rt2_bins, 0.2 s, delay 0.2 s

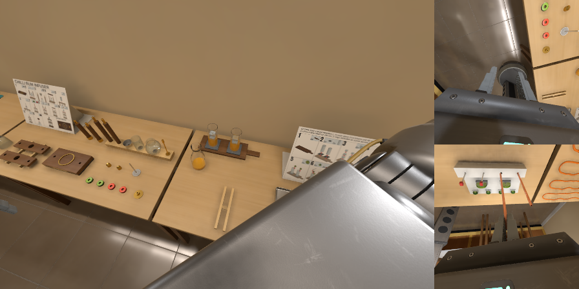R -132 -743 246, -41 23 -89, -50 -87 1, 5. L 504 395 383, 0 0 -100, 26 -96 0, 42. Base. Head -30 51. Camera 115 -37 835, 54 -31 -78, -50 -87 0

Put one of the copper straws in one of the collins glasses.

0 165 133 129 128 128 102 255 128 128 128 128 128 128 158 128 128 128 128 128
